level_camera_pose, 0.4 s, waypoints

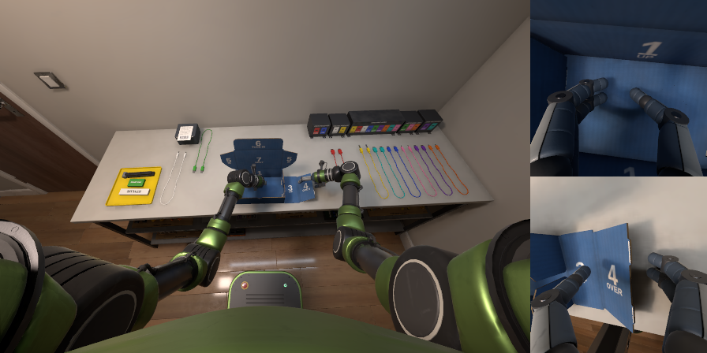R 229 860 499, -30 92 25, 95 31 3, 80, tips 0 -49 145, 12 48 147, -12 48 147. L -57 873 501, -9 91 41, 100 8 4, 30, tips 0 24 146, 12 -23 147, -12 -23 147. Base. Head 0 58. Camera 1696, 0 85 53, 100 0 0
R557715375470592525595531503080t500500500i500500500m500500500 L486718375491591541600508504030t500500500i500500500m500500500 B500500500 E500500

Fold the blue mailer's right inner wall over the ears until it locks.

R554715375466591525594535503080 L486722375492591541600507504033t500504501m500501501 E501500
